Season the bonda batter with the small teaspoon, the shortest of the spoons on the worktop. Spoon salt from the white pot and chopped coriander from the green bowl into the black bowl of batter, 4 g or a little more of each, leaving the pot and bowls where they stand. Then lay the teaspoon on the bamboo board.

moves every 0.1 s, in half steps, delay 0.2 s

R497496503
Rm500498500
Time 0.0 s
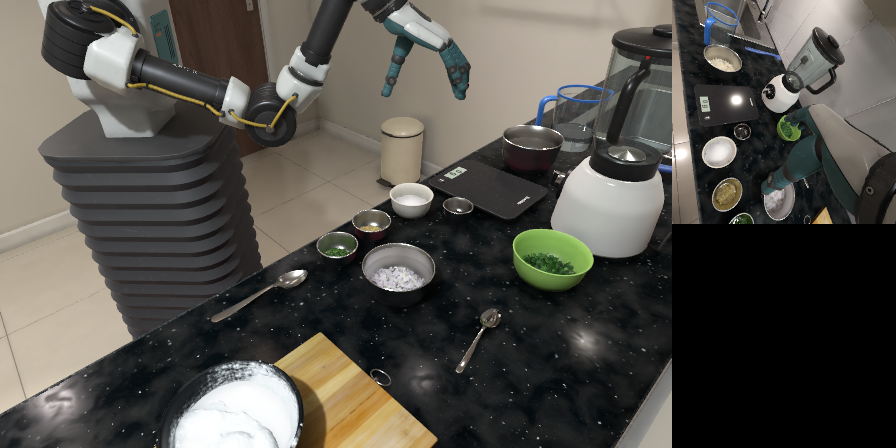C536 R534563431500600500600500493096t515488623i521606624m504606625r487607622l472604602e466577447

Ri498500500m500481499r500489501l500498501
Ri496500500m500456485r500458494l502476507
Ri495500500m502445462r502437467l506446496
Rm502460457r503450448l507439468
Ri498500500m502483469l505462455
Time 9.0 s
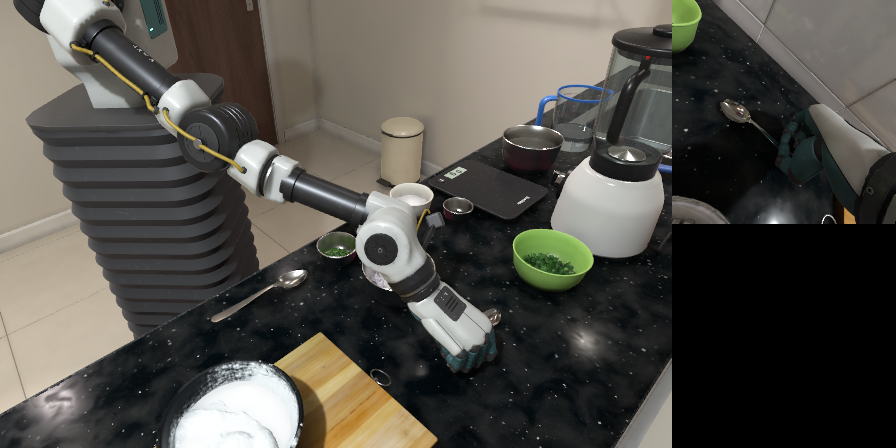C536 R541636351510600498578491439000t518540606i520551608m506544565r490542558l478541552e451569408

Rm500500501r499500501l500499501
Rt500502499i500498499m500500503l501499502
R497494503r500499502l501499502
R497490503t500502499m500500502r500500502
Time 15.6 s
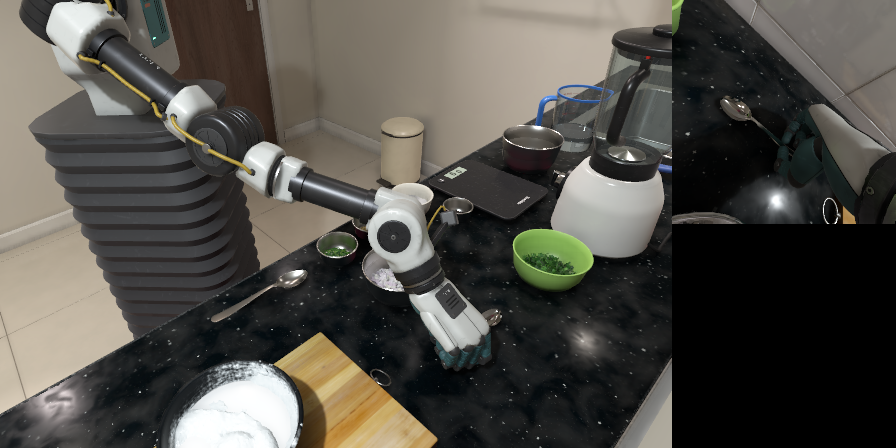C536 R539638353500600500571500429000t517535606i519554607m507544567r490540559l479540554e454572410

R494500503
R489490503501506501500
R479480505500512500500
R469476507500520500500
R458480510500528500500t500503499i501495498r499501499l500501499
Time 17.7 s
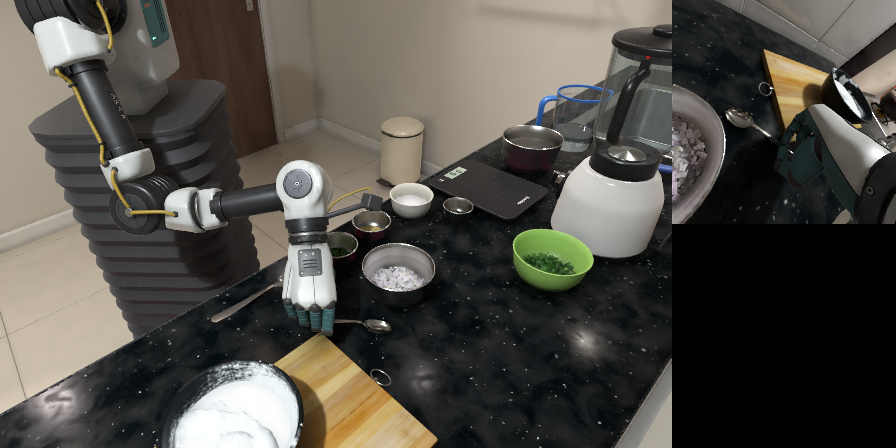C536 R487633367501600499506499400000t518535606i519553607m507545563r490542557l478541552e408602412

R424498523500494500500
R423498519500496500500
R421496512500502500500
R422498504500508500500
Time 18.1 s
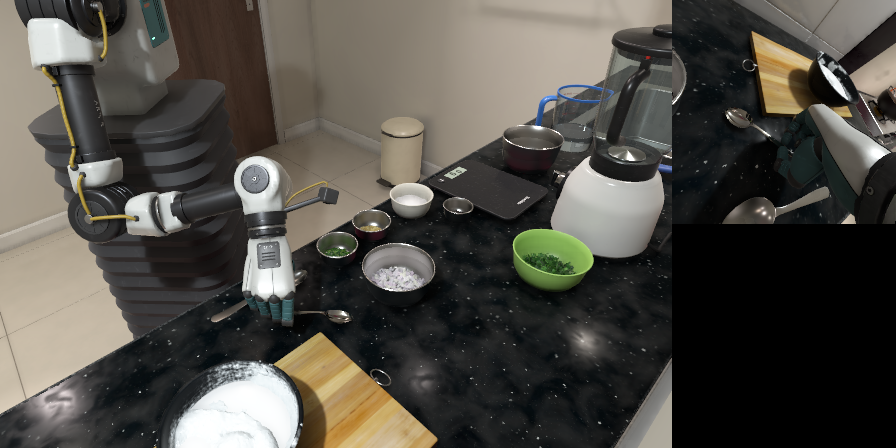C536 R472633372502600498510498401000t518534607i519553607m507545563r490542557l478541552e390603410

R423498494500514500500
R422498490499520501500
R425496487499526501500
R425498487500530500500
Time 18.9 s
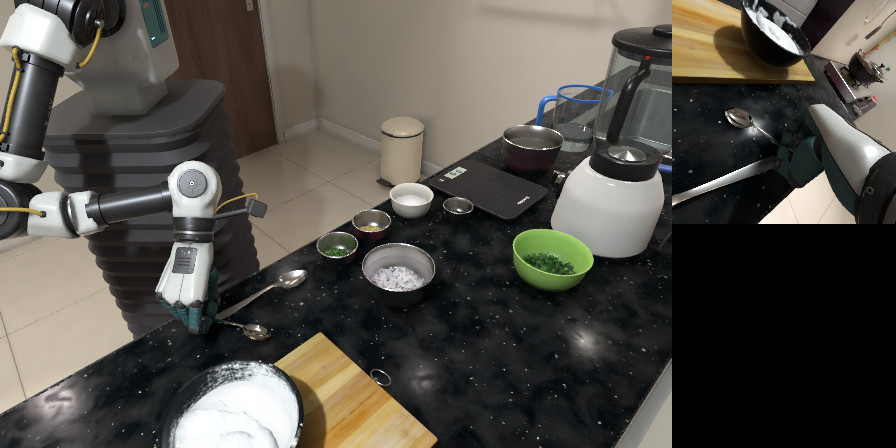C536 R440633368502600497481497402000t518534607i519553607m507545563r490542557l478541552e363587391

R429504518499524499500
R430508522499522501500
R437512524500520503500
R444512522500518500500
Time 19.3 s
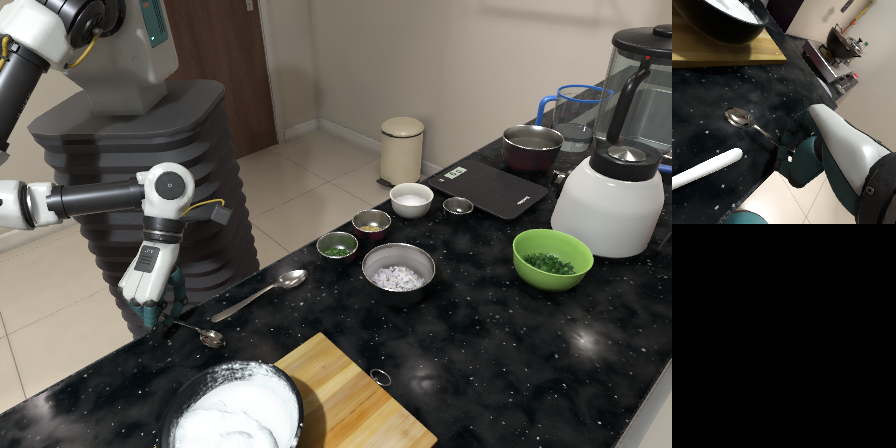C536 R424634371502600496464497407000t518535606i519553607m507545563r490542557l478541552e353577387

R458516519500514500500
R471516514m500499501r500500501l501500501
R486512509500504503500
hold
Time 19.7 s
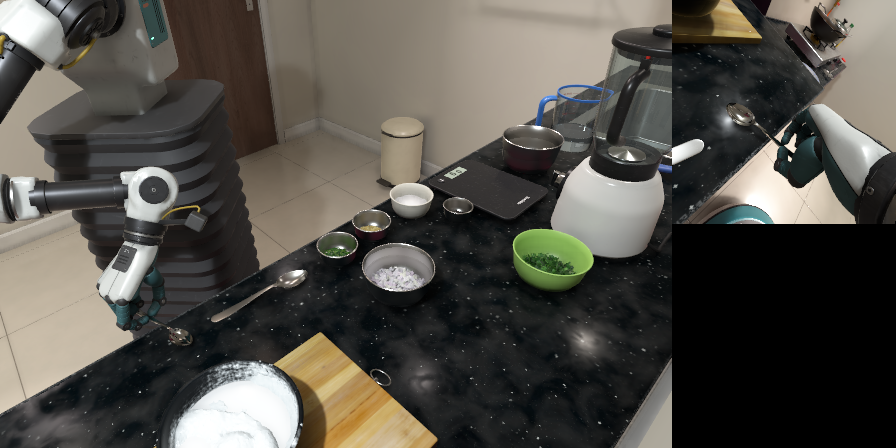C536 R414637374502600495455497411000t518534607i519552607m507545564r490542557l478541552e347575390

hold
R503498503500500500500
hold
hold
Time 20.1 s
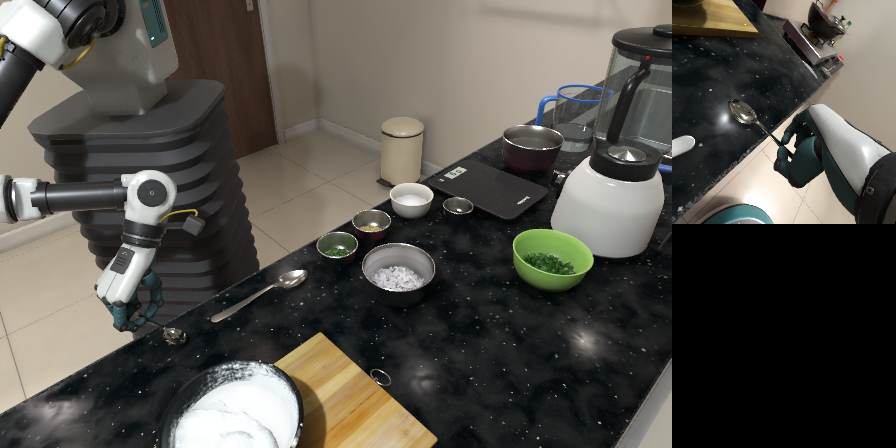C536 R414638374501600495454496411000t518534607i519553607m507544564r490542558l478541553e346576392

R507496495500498500500
R511494488500494500500
R512496484500492500500
R511498485501494501500
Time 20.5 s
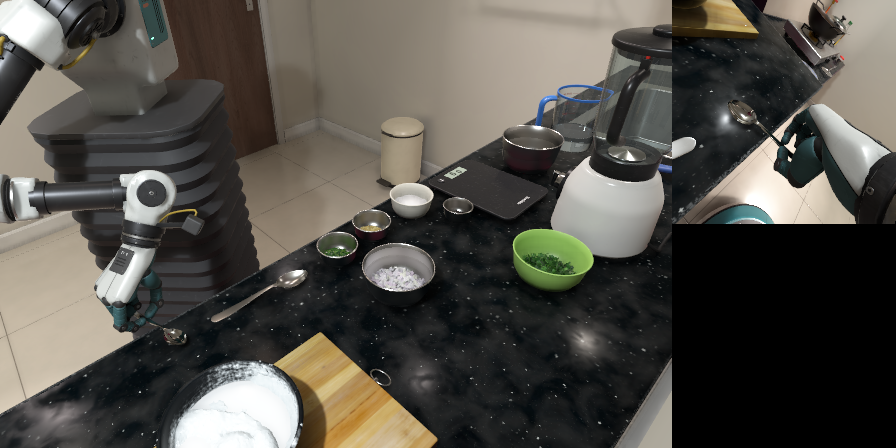C536 R414637373502600495455496411000t518534607i519553607m507544564r490542558l478541553e347574388

R508498491
R506498500499498501500
hold
hold
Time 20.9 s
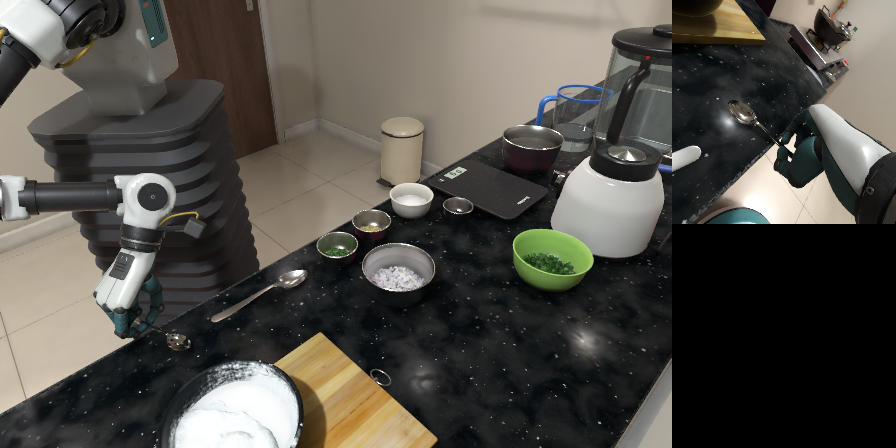C536 R416637370501600495458496409000t518534607i519553607m507544564r490542558l478541553e349570383

hold
hold
R504500501
R506502500
R507502501
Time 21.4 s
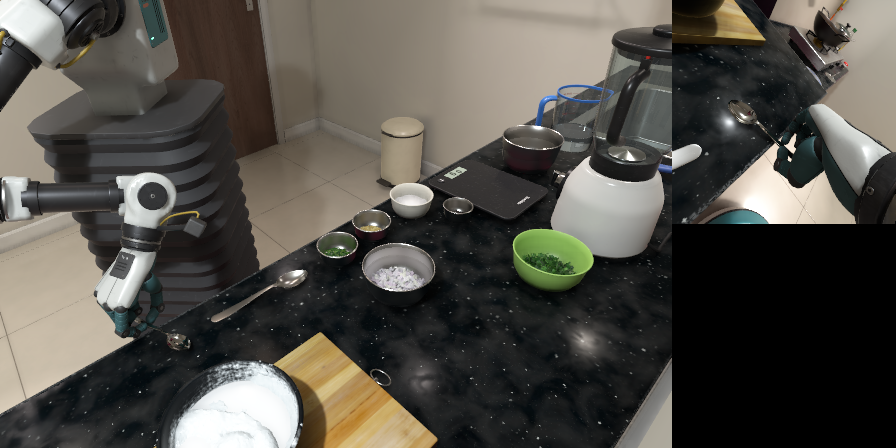C536 R416637371501600495458496409000t518534607i519553607m507544564r490542558l478541553e349571385

hold
hold
hold
Rt500502499i500498500m500500501
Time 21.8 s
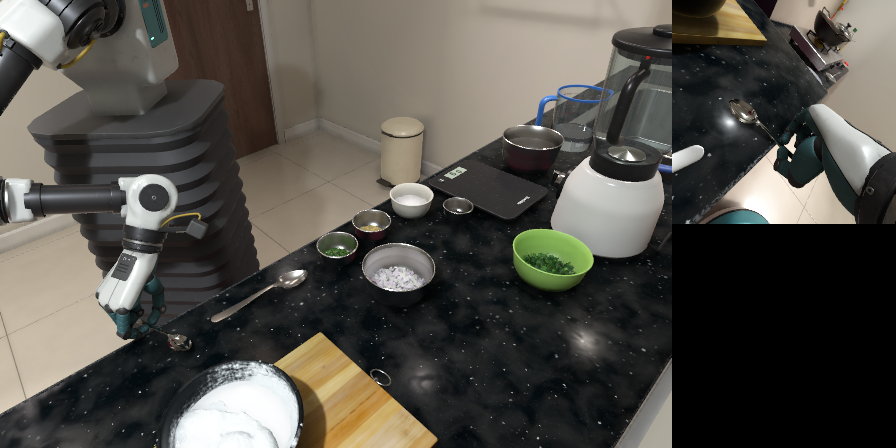C536 R416638370501600495458496409000t518534607i519553607m507544564r490542558l478541553e349572386

Rt500500499i500499500m500500499
Rt500498500i500502500m500500499
Rt500496500i500505500m500500499
Rt499490500i498514500m500500503r500500502l500500501
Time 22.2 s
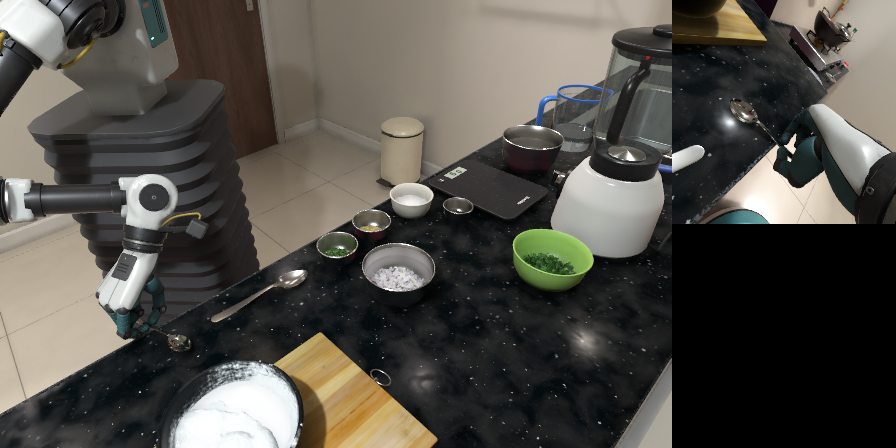C536 R416638370501600495458496409000t518534606i519553607m507544564r490542558l478541553e349572386

Rt499493501m500500506r500500503l500500503
Rt500498500m500500506r500500504l500498505
Rt500501500m500500506r500498505
Rm499499505l500500502
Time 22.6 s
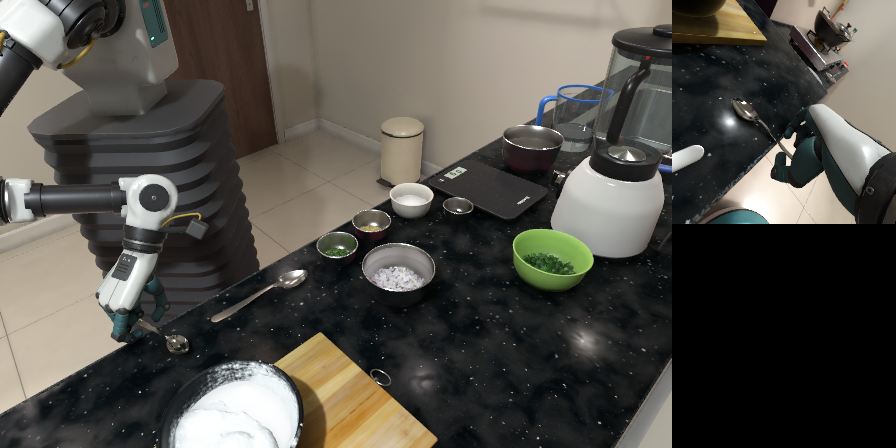C536 R416638370501600495458496409015t517526607i517566607m507544569r490542561l478541556e349572386

Rr500499503l501500502
Rm500500502r500500502
Rl501499502
hold
hold
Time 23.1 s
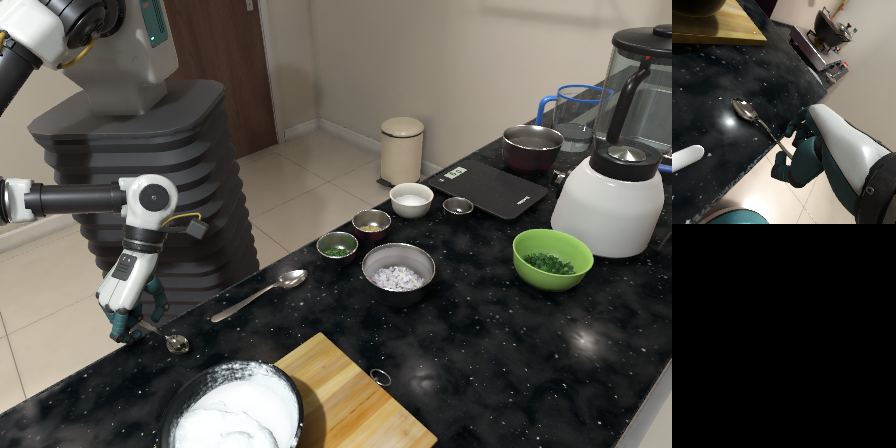C536 R416638370501600495458496409014t518527607i517567607m506543574r490540566l479539559e349572386

R503488503e502478486
R503470503e504460484
R503454503e504444481
R501450501500500500500e505438483
R501456501e500450494
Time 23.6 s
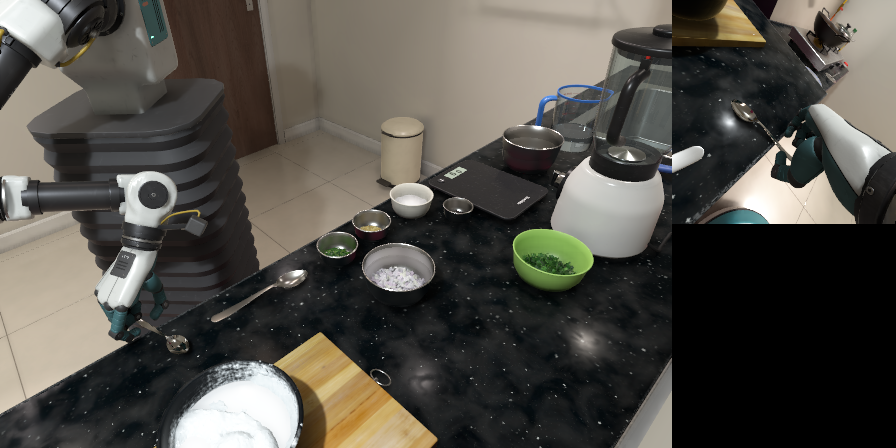C536 R416634370501600495458496409014t518527607i517567607m506544574r490540566l479539560e350566383

R503470503e494476519
R503486503e494494519
hold
hold
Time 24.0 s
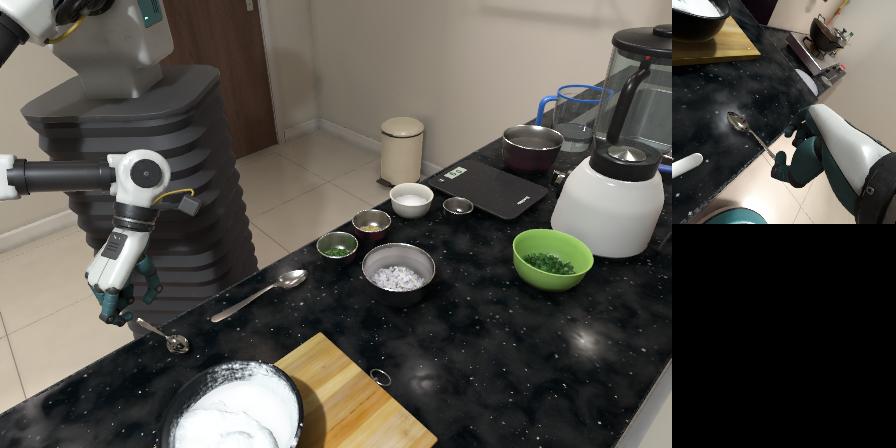C536 R416626370501600496458497409014t518527607i517567607m506544574r490540566l479539560e349560385

hold
hold
hold
Rt500499503i499503505
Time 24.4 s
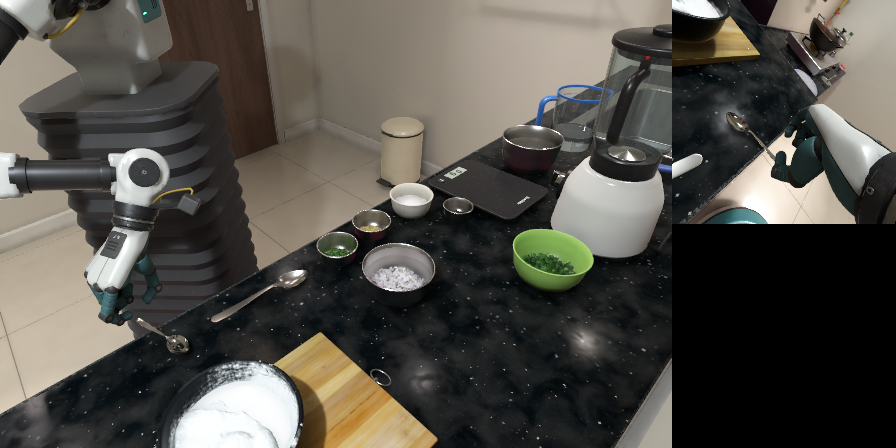C536 R416627370501600495458496409014t518527607i517567607m506544574r490540566l479539560e349561385

Rt501491512i498513514
Rt500477517i498527517
Rt498468513i499529511
Rt498473505i500523502
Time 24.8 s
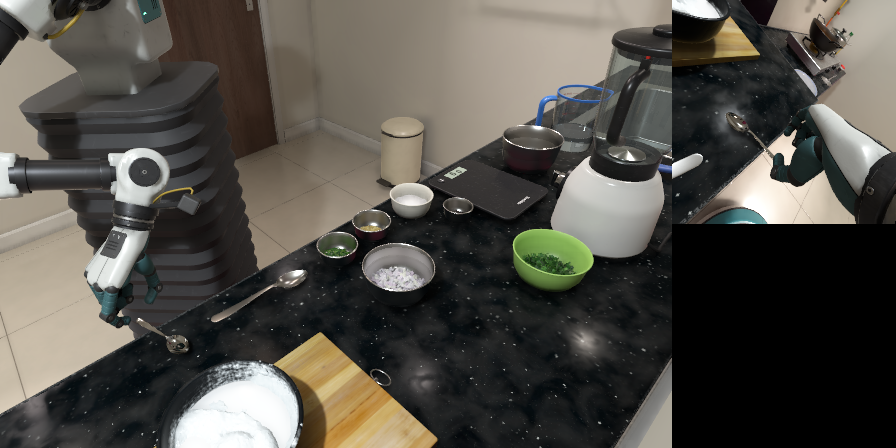C536 R416627370501600495458496409031t518517619i515582622m506544574r490540566l479539560e349561385

Rt498485499i501511498
Rt499493498
hold
Ri500503499
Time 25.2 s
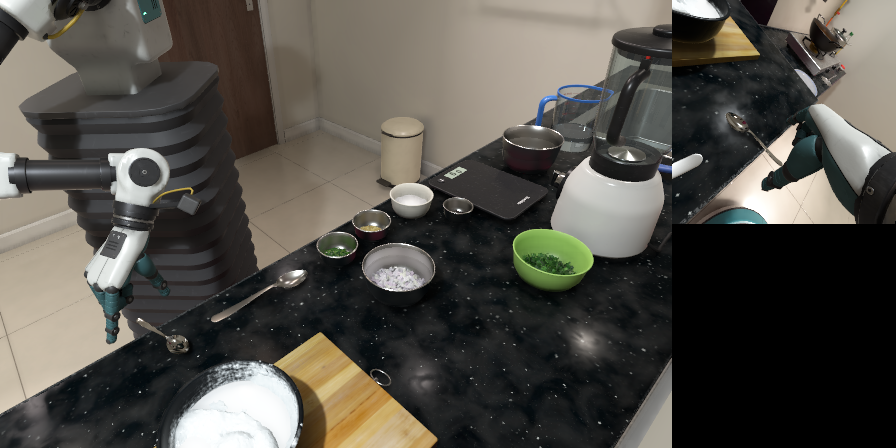C536 R416627370501600495458496409069t516489623i516603625m506544574r490540566l479539560e349561385

hold
hold
hold
hold
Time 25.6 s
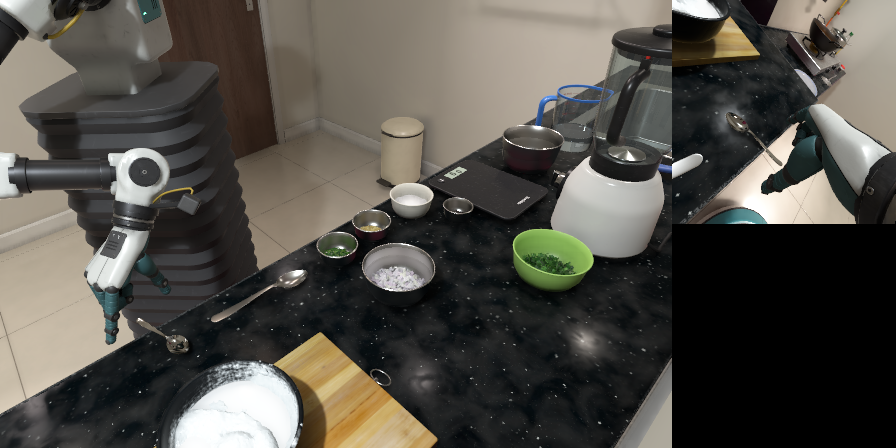C536 R416627370501600495458496409072t515488623i516605624m506544574r490540566l479539560e349561385

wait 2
R492494509503482511500t500516501i500490501
R479490514504462523500t500517501i500488501
R469494515503446532500t499515501i499486501
R464502513500440538500t499513500i499487500
R461508507497438544500t500515500i500487500
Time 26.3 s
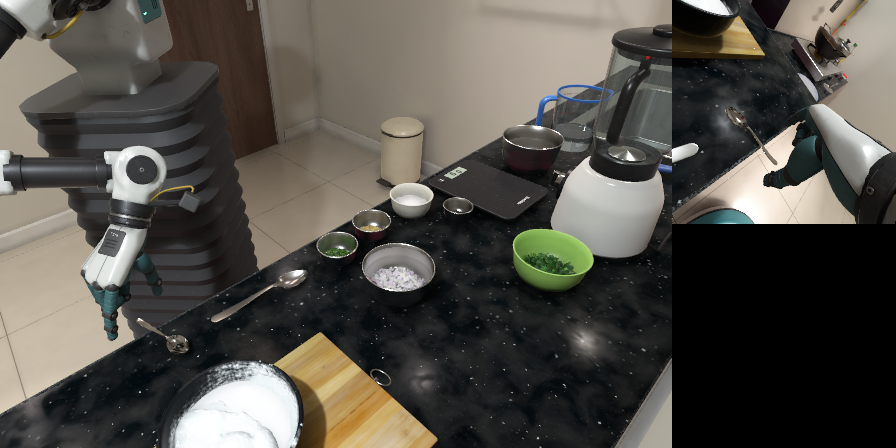C536 R413626372492600496475495403051t516503624i516594625m506544574r490540566l479539560e346558385

R459508506493438548500t500513500i500489500
R461504504492438550500t500511500i500488500
R462502503491440551500t500509500i500488500
R463500501491442554500t500508500i500488500
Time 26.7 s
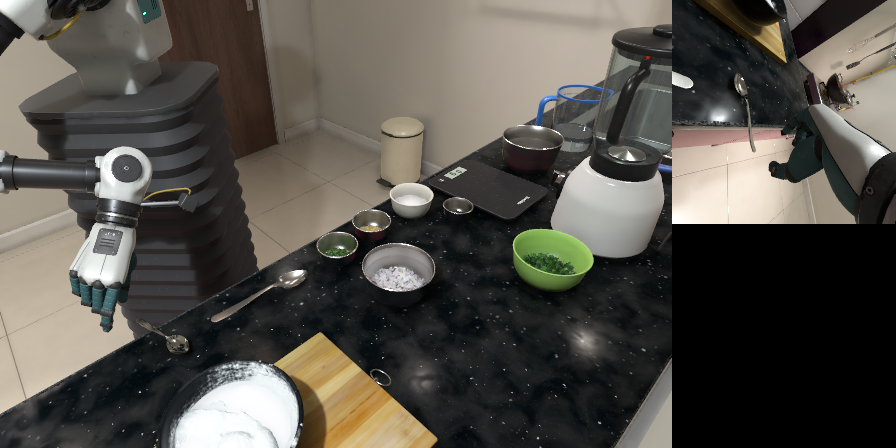C536 R404627372466593485520491402028t515518624i515579625m506544574r490540566l479539560e337562398

R465498503489444556500t500499500i500497500
R469496504488444557500t501504499i501494499m500500499r500500499l500500499
R475494504490446558500t500504500i500496500m499500500r500500501l500500499
R480496506490446558500t500504500l500499500
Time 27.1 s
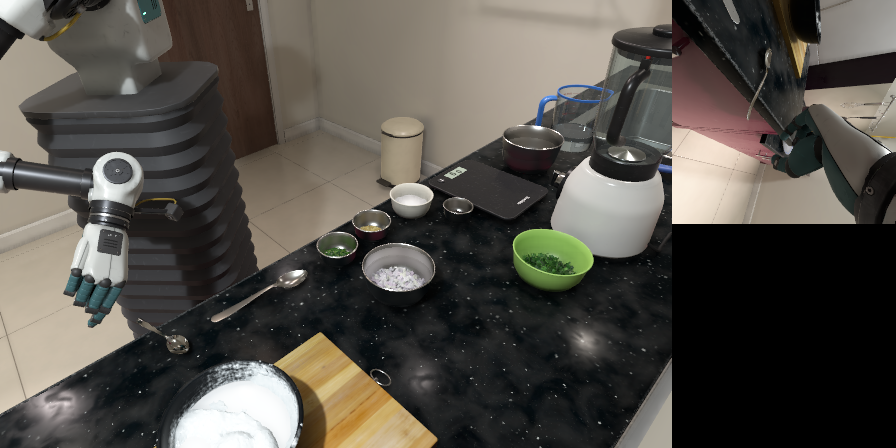C536 R395626371445574461558500419017t515524625i515568625m507544574r490540566l479539560e331564409

R483496506491448560500t500503500m500500501r500500501l500500501
R488496508491448560500t500504499i500495499m501500500r500500499l501500500
R492496509491448560500t500499500i500499500r500500499
R498500511492448558500t500500501
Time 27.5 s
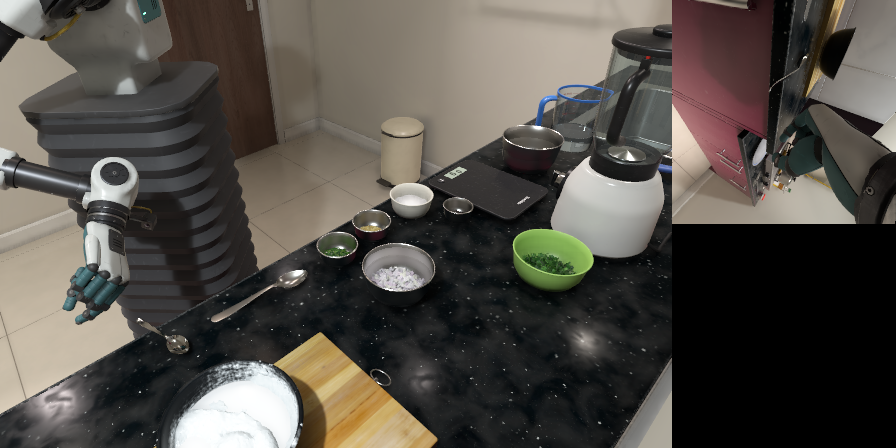C536 R391625371440545434579524444010t515529624i515564626m506543574r490540567l479539560e328564418

R502504513492448558500m499500500
R508506515492448558500t500501500i500501500
R512510517492446558500
R516514518494446557500
